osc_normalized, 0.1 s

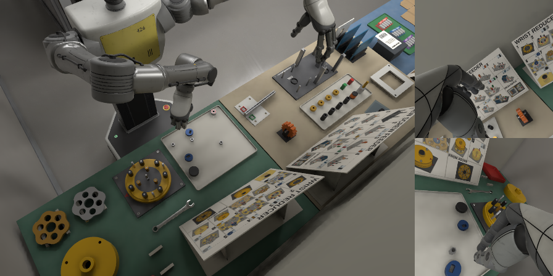R 451 6 97, 1 -3 -100, 60 -80 3, 0, tips 17 40 134, 18 56 136, 6 47 80, -11 43 72. L 591 382 405, 0 0 -100, -100 0 0, 104, tips 9 10 133, 25 -112 135, 7 -113 135, -11 -113 131. Base. Camera 915 -279 1025, -35 31 -88, 60 80 4

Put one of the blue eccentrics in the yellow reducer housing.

[-0.002, 0.014, -0.031, 0.007, 0.007, 0.014, 0.83, -0.006, -0.022, 0.000, -0.004, 0.022, 0.000, 0.000, 0.000, 0.000, 0.000, 0.000, 0.000, 0.000, 0.000, 0.000, 0.000, 0.000, 0.000, -1.00, 0.000, 0.000, 0.000, 0.000, 0.000, 0.000, 0.000, 0.000, 0.000, 0.000, 0.000, 0.000, 0.000, 0.000, 0.000]
